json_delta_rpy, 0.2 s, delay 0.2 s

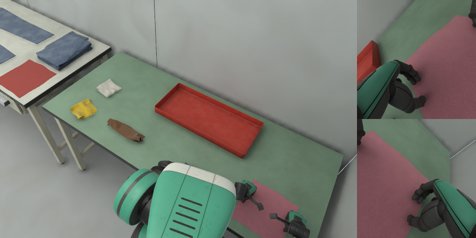R 463 -294 15, -1 0 -100, 100 8 -1, 34, tips 15 22 124, 24 72 125, 6 71 125, -10 40 66, -21 39 59. L 467 -82 15, -1 -1 -100, -99 11 1, 33, tips 15 -22 124, 23 -71 125, 6 -70 125, -10 -40 66, -22 -39 59. Base. Camera -221 -143 1274, 53 38 -76, 61 -79 3

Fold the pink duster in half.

{"right": {"position": {"x": 0.6, "y": -0.4, "z": -0.2}, "rotation": {"roll": 0.0, "pitch": -0.2, "yaw": 0.0}}, "left": {"position": {"x": -0.1, "y": 0.9, "z": -0.4}, "index": {"index_x": 1.0, "index_y": 0.1, "index_z": 0.9}, "middle": {"middle_x": -0.1, "middle_y": -1.0, "middle_z": -0.8}}}
